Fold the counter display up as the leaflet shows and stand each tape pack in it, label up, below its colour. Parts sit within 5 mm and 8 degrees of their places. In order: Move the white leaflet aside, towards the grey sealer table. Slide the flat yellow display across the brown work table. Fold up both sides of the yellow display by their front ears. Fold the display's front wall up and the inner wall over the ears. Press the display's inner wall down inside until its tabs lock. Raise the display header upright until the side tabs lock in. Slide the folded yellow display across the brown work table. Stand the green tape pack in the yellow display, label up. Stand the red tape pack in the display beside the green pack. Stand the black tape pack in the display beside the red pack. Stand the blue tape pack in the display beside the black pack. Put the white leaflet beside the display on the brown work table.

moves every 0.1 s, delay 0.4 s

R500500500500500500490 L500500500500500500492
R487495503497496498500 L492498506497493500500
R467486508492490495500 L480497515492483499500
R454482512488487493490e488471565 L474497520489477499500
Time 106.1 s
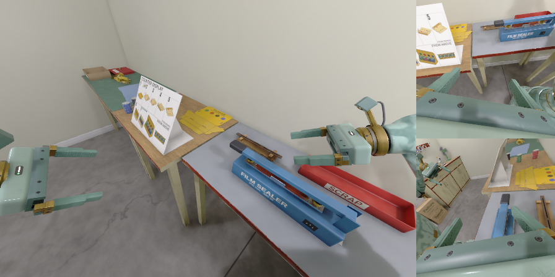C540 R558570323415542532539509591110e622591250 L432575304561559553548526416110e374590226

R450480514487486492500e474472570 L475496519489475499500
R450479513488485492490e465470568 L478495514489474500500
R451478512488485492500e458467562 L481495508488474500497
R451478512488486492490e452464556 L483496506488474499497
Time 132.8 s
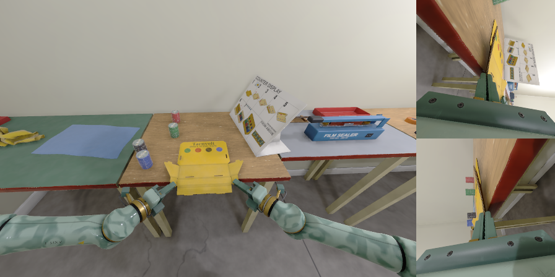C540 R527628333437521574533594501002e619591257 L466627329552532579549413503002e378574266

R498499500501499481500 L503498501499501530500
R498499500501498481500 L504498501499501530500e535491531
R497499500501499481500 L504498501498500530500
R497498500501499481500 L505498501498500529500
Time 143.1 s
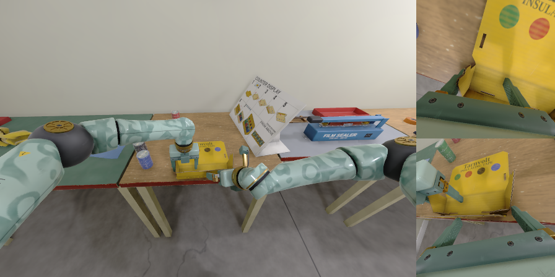C539 R513620339465570563593519531110e599557301 L475628350493600500598507519082e428551305

R500504511478500491500
R500506510478501490500 L501510497
R500507508477501491500
R500508505477502493500
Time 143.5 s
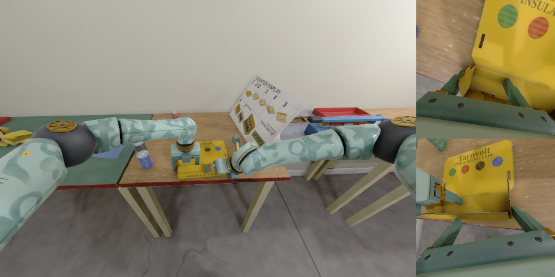C539 R511620344468581549593519530110e593546304 L475628350493600500598507519082e429551304

R500508502479502494500
R499508502487502496500
R499508502495502497500
hold
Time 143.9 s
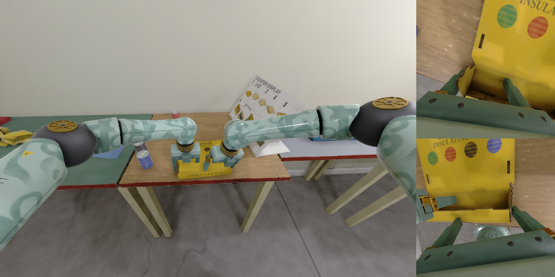C539 R511621347480597513595516526110e581541309 L476628350493600500598507520083e429551304

hold
R500506501 L496497496498498500500
R501504500 L493483496497494498516
L495465500499495497500
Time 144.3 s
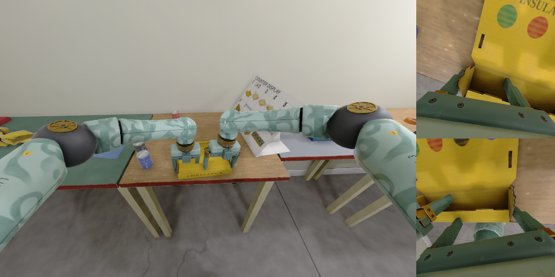C539 R511622347484599493596517523110e574544311 L475628350492600500598508520082e429551305

L501456499500496496486e490472498
L505466496500487496500
L506481494499477496488
L507493492498469496500
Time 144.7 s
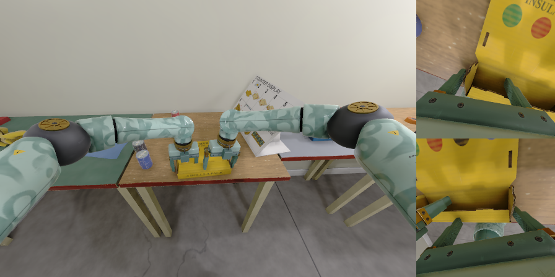C540 R511621346484598493596517522110e574543310 L474625348495600498597506524098e426548303

L507501491497463496490
L507503490497461496500e497490498
L507503490497461496490
L507503490497461496500
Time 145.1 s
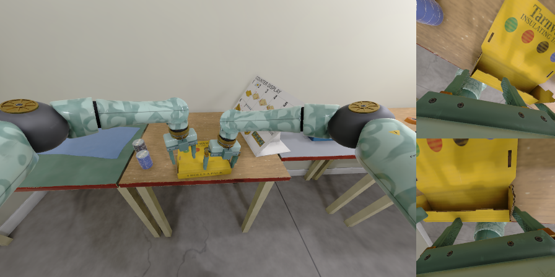C540 R511621346484598493596517521110e574543310 L476610347501600498590500543072e422539302

L507504491497460496480
L507504491497461496500e498487497
L506503492497464496500
L504501495498478498500
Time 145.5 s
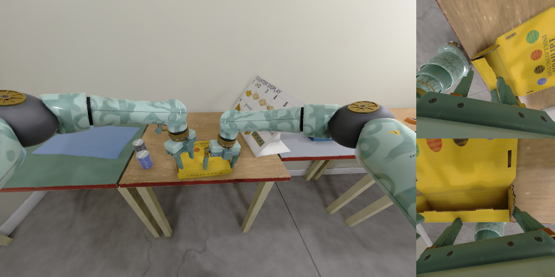C540 R511621346484599493596517521110e574543310 L478611343508600497557498582052e420535301

hold
L500500500500499500500
hold
hold
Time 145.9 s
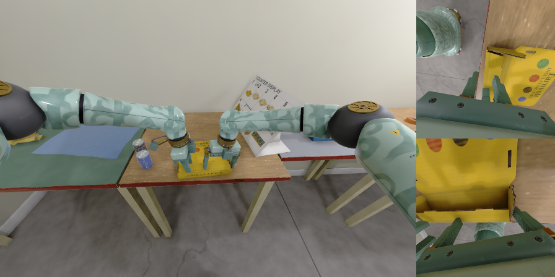C540 R511621346484599493596517521110e574543310 L482613339517599500495501600032e419530300

hold
hold
hold
L500501501
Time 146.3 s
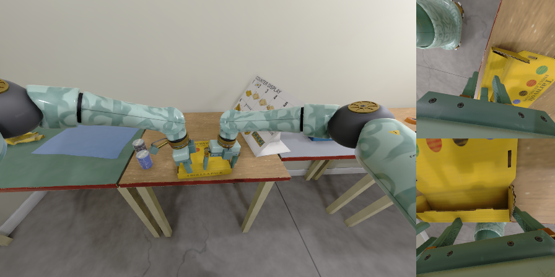C540 R511621346484599493596517521110e574543310 L482613338517599501488501599032e419529300

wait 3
L501510501
L501519503501501499500
L500520504
R502503499 L499518503500500500497
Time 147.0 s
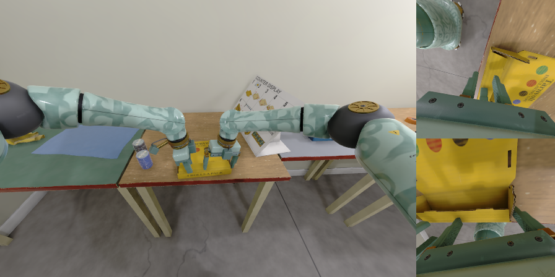C540 R511621346484599493596517521110e574543310 L482613338517599501488501599032e419529300

R503498500498498495500 L499517502
R505493501496495492500 L500518501500500500495
R505492501495494491500 L499519500
R504494501495495492500 L499518497499500500496
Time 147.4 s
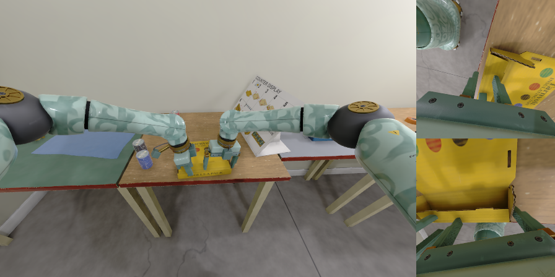C540 R511622346485599493596516521110e574544310 L482619339518598501489501599032e419534301

R503496500 L500512494
L500506494500500500490
L500504495499500500490
R500500500 L500503496498500500490
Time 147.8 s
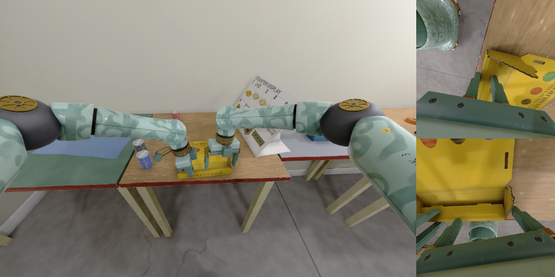C540 R512620347493599489596510525110e569542311 L482623341518598502489500599024e420538302

L500502497498500500491
L500500498498499500492
L499499498499499500493
L499499499499500500495
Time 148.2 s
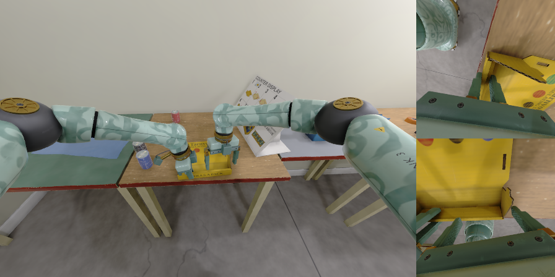C540 R513619346499599485596505528110e567542311 L482626339518598503489499599018e420538302

hold
hold
hold
hold
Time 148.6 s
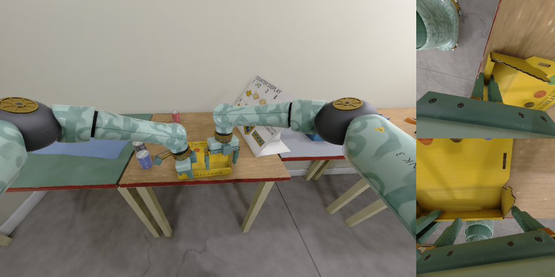C540 R513619346499599485596505528110e567542310 L482626339518598502488500599009e420538302

hold
hold
R500500499 L500499499
hold
hold
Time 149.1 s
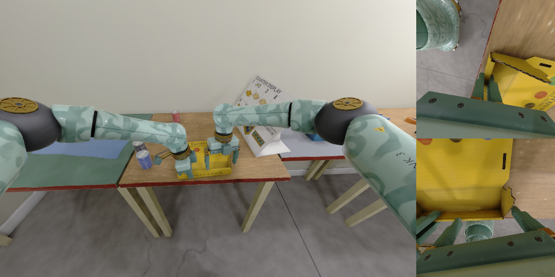C540 R513619346499599485596505528110e567542310 L482626339518598501489501599008e420538302

hold
R499507500 L500499499500500500507
R498513500e494506501
R499515500
R500517500
R501517499
L502497500500500500511
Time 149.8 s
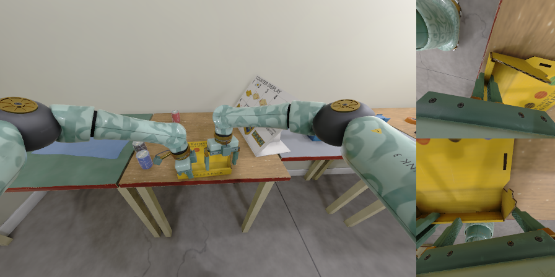C540 R513621347498599485596506528110e567543311 L482626338517598501489501599009e420538302

hold
R501514499
hold
hold
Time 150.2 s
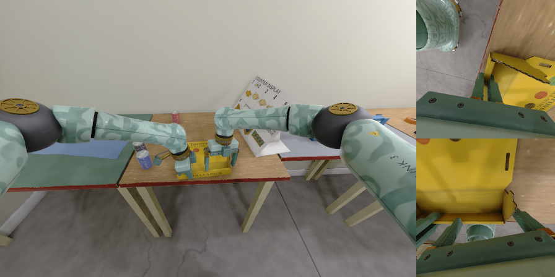C540 R512622347494599484595510528109e567545311 L482626339518598502488501599020e420538302

hold
hold
hold
L498501503
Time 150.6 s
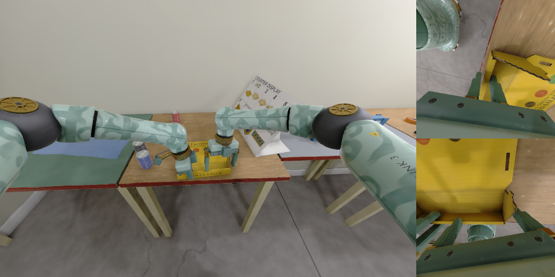C539 R512622347494598484595511528109e567545311 L482625339517598502488500599020e420538302

hold
hold
hold
R508493500506502500491
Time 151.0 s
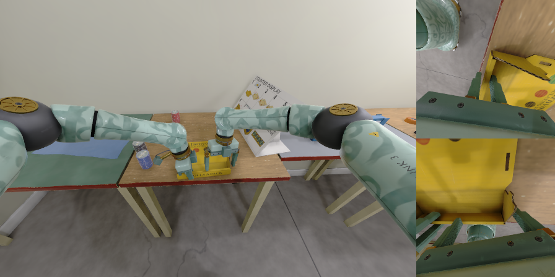C539 R512622347494598484595511528109e567545311 L482625339517598502488500599020e420538302

R517473502510504508460
R527459508512507516463e564478482
R534461512512509522463e568489475 L503498498500500499500
R532468520511510523500 L510499500500500495500
R525475530509510521482 L517501502501500491500e501505501
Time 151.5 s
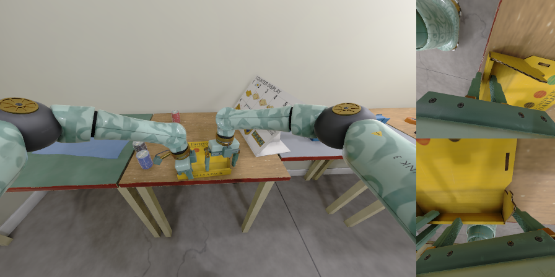C540 R513622347493599485595511528110e571544311 L482626339518598502488500599020e420538302

R514485542505509517500 L521501503502500489500e500508501
R506492551502507515483 L522499503502500489500
R501495555501506514500 L513500502
R500497552501506512500 L504500500500500498500
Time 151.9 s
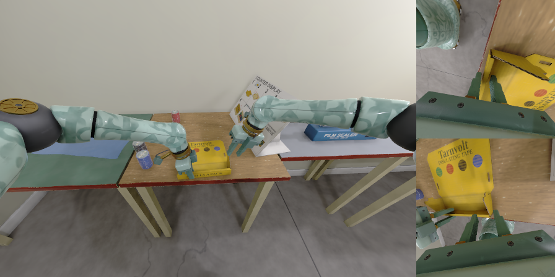C540 R527605353462592507591536519034e598539301 L484625339521598501488501599020e419539302

R500499531501504507500
R499500509
hold
hold
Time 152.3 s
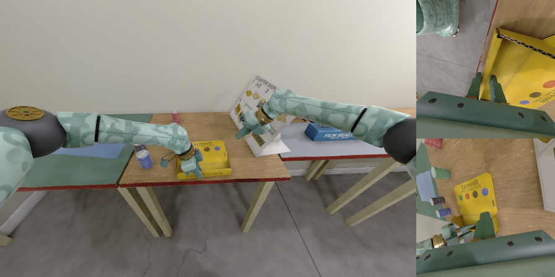C540 R531600374442580516582556511000e597548301 L492625340534594504488500599020e420542302

hold
hold
L500500498
L501500498
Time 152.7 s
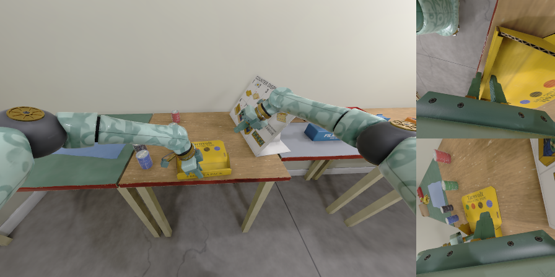C540 R531600382438576519578561509000e591551304 L492625340534594503488501599020e419542302

hold
hold
L500499499
hold
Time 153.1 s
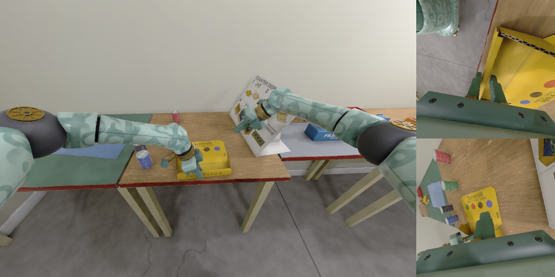C540 R531600382438576519579561509000e591551304 L492625340534594503488501599020e419542302

L500500499500500500480
hold
hold
hold
hold
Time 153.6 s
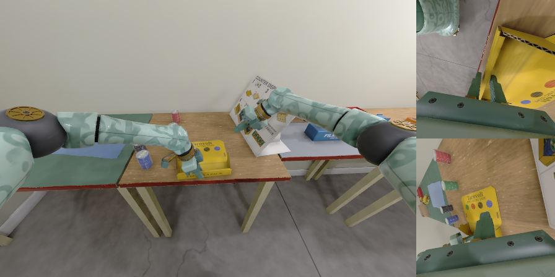C540 R531600382438576519579561509000e591551304 L492625340534594503488501599020e419542302

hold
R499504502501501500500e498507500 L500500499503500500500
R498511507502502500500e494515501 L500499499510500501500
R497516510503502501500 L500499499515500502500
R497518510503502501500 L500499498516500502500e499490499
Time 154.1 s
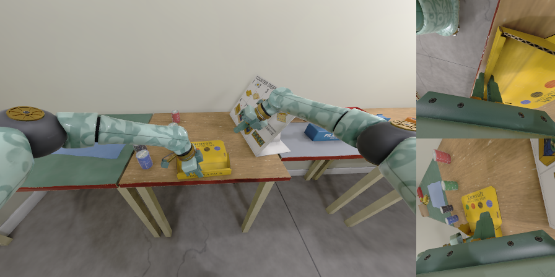C540 R531600382438576519579561509000e591551304 L492625340534594504488501599008e419542302

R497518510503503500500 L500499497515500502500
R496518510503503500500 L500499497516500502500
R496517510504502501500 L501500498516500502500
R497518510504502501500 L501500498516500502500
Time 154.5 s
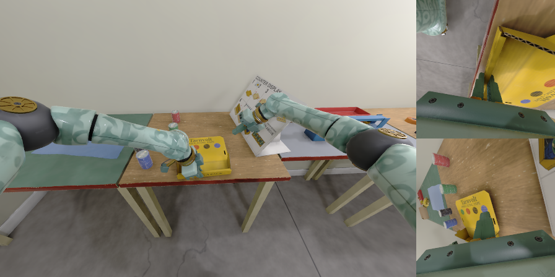C540 R530606385438575523578562509000e589556305 L492625339532593519488484598008e419537301

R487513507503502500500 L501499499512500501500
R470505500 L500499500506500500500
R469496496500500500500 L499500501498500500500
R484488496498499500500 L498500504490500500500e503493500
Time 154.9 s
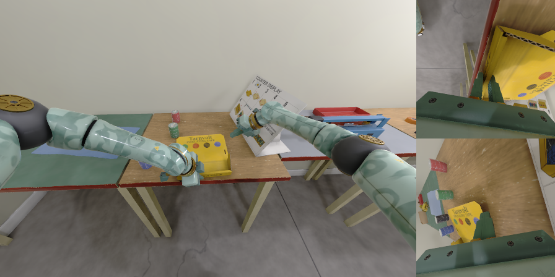C540 R529614390438574528578562509000e584561306 L492625338530587540489461592013e419536301

R496484496497498500500 L499500507486500499500e502495500
R500484494496497499500 L500500507484501498500e501498500
R500485490496497499500 L499500507483501498500
R500486487496497500500 L499501507483501499500
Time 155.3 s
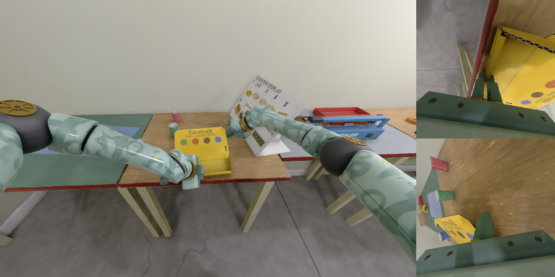C540 R520616390439573530578562509000e578563307 L493625338529584545489456589008e418539301

R501490486496497500500 L500501506483501499500
R501492487497498500500 L501501505484501499500
R501491483e519490496 L500502504486501499500
R503488474 L500504501491501500500
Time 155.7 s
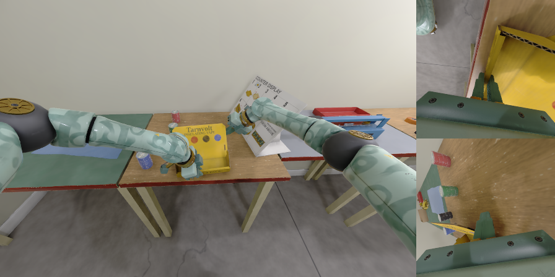C540 R519610388439575524579561509000e579559307 L492625342532591526488477597009e418538301

R504488469 L501505499496501500500
R504492471499499500500
R502495475 L500505499499500500500
R502497478
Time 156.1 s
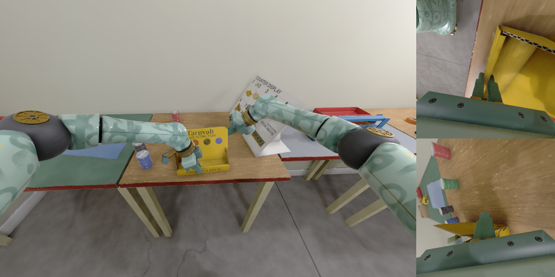C540 R519605380438576520578562508000e585557306 L492625345535594503488501599008e420544302

R501498482
hold
hold
R497501498
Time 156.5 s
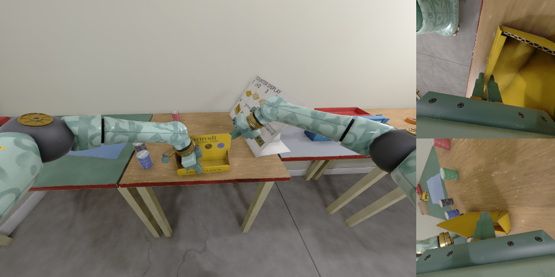C540 R521602369438576519578562508000e597554301 L492626345535594502489502599009e421546303

hold
hold
hold
R497503513500501500500
